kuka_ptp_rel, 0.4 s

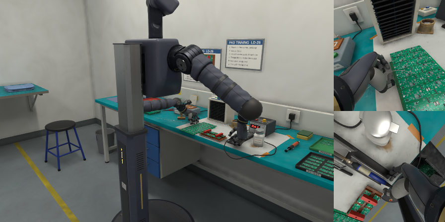R joints 23 54 -50 102 64 -71 121, 422 -223 42, -5 77 -64, 6 -64 -77, 30, tips 15 24 124, 24 69 125, 6 69 125, -10 40 66, -21 39 60. L joints 1 15 -10 91 26 -47 22, 519 176 -3, 5 -42 -91, -99 -13 0, 5, tips 18 -32 106, 18 -61 108, 7 -43 74, -10 -40 67, -21 -39 59. Torso joints 757. Base. Camera -665 -1005 579, 59 76 -28, 79 -62 -1

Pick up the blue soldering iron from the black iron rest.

R: GRIP(20.6)
R: SET_thumb({thumb_x -0.1, thumb_y 5.2, thumb_z 0.0})
R: SET_index({index_x 0.3, index_y -4.8, index_z -0.1})
R: SET_middle({middle_x 0.0, middle_y -5.8, middle_z 0.4})
L: GRIP(0.0)
L: SET_thumb({thumb_x -0.1, thumb_y -4.5, thumb_z -0.2})
L: SET_index({index_x 0.1, index_y 5.4, index_z -0.5})
